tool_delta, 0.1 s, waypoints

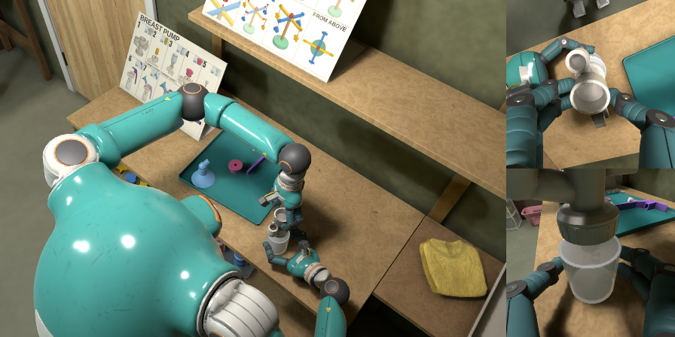R 136 1133 627, -54 31 78, 83 0 56, 59, tips 0 -39 146, 12 37 147, -12 38 147. L 135 1015 632, -1 100 -1, -48 1 88, 35, tips 0 27 145, 12 -26 146, -12 -24 146. Base. Camera 1176, 5 79 61, 100 -6 0

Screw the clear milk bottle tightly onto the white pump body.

R500500499500500500482t500528492i500479496m500479496 L499500501500500499486t500477493i500519494m500516495 B500500500
